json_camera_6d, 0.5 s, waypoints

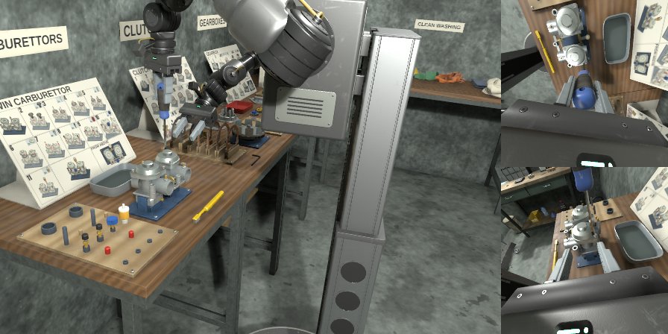R -198 -98 1250, -36 70 -61, -93 -20 32, 48. L -241 -192 1140, -7 92 39, -71 -32 63, 33. Base. Camera 1428, 6 -92 -40
{"right": {"position": [-0.198, -0.098, 1.250], "rotation": [-0.101, -0.681, -0.725, -0.928, -0.199, 0.316], "gripper": 0.048}, "left": {"position": [-0.241, -0.192, 1.140], "rotation": [-0.705, 0.229, -0.671, -0.705, -0.322, 0.632], "gripper": 0.033}, "base": [0.000, 0.000, 0.000]}

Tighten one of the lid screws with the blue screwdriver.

{"right": {"position": [-0.200, -0.098, 1.251], "rotation": [-0.102, -0.682, -0.725, -0.928, -0.197, 0.316], "gripper": 0.048}, "left": {"position": [-0.243, -0.186, 1.149], "rotation": [-0.979, -0.129, 0.155, 0.193, -0.376, 0.907], "gripper": 0.000}, "base": [0.000, 0.000, -0.001]}
